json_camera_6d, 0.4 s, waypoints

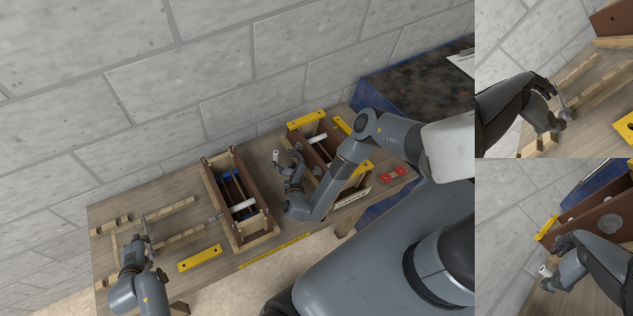R 176 2 1006, -52 -52 68, 83 -50 25, 61, tips 17 8 124, 27 85 125, 6 86 125, -13 41 66. L -299 314 869, 0 35 94, 37 87 -33, 55, tips 17 -11 124, 27 -82 125, 6 -82 124, -13 -40 67. Base. Camera 931, -10 -57 -82
{"right": {"position": [0.176, 0.002, 1.006], "rotation": [-0.204, -0.693, -0.691, 0.830, -0.497, 0.253], "gripper": 0.061, "thumb": [0.017, 0.008, 0.124], "index": [0.027, 0.085, 0.125], "middle": [0.006, 0.086, 0.125], "ring": [-0.013, 0.041, 0.066]}, "left": {"position": [-0.299, 0.314, 0.869], "rotation": [0.931, -0.340, 0.133, 0.365, 0.871, -0.328], "gripper": 0.055, "thumb": [0.017, -0.011, 0.124], "index": [0.027, -0.082, 0.125], "middle": [0.006, -0.082, 0.124], "ring": [-0.013, -0.040, 0.067]}, "base": [0.000, 0.000, 0.000]}

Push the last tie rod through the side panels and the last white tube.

{"right": {"position": [0.171, 0.003, 1.018], "rotation": [-0.204, -0.693, -0.691, 0.830, -0.497, 0.253], "gripper": 0.048, "thumb": [0.017, 0.015, 0.124], "index": [0.027, 0.077, 0.125], "middle": [0.006, 0.077, 0.125], "ring": [-0.013, 0.041, 0.067]}, "left": {"position": [-0.299, 0.321, 0.881], "rotation": [0.935, -0.329, 0.135, 0.356, 0.875, -0.328], "gripper": 0.041, "thumb": [0.017, -0.018, 0.124], "index": [0.027, -0.074, 0.124], "middle": [0.006, -0.074, 0.124], "ring": [-0.013, -0.040, 0.067]}, "base": [0.000, 0.000, 0.000]}
